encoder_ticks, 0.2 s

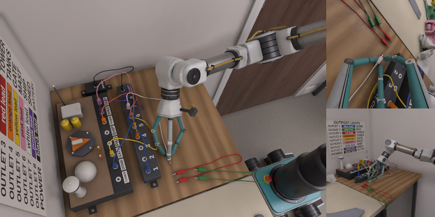R joints 25 32 -18 90 69 -82 5, 613 -210 21, 19 60 -78, 94 10 31, 20, tips 0 -16 199, 14 8 200, -14 9 199. Torso joints 423. Base. Camera 756 39 802, -20 -47 -86, -95 32 5
2332,2417,1847,3068,2838,1120,2101,20,0,-16,199,14,8,200,-14,9,199,423,0,0,2048

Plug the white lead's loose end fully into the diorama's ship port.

2331,2411,1842,3062,2831,1128,2098,20,0,-16,199,15,8,200,-14,8,200,423,0,0,2048
